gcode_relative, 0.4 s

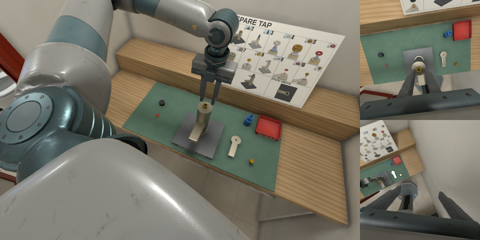R 462 -181 777, 4 -13 -99, -22 -97 12, 128. L 474 266 249, 0 -1 -100, 34 -94 1, 32. Base. Head 44 56. Camera 105 52 719, 40 39 -83, 70 -72 0

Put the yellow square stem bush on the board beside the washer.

T1 G91 G1 X0.9 Y-0.7 Z-0.3
T2 G91 G1 X0.0 Y0.5 Z-7.7
